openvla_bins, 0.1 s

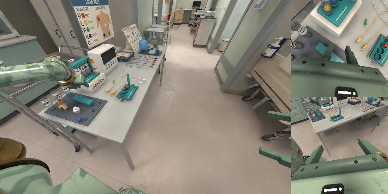R 318 89 245, -61 -14 78, 66 -63 40, 110. L -388 -70 601, -7 19 98, 99 -7 8, 38. Base. Camera 492, 0 -71 -70

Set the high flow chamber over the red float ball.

128 128 128 128 128 128 255 110 130 121 126 128 128 96 128 128 128
